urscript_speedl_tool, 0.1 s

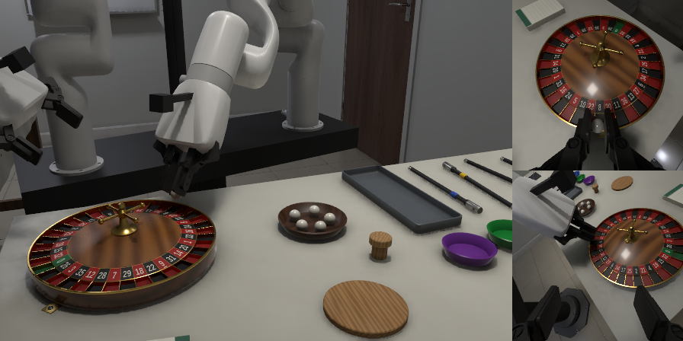R -308 212 682, 77 63 -8, -33 30 -90, 89. L -127 280 675, -29 78 -56, -89 0 47, 17. Camera 1155, -1 37 93, 100 2 0

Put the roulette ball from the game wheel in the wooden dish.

speedl(in_tool([-0.001, 0.000, -0.001, 0.00, 0.00, 0.00]), a=5) # right
rq_move(0) # right
speedl(in_tool([-0.012, -0.197, -0.094, 0.12, -0.01, -0.14]), a=5) # left
rq_move(228) # left
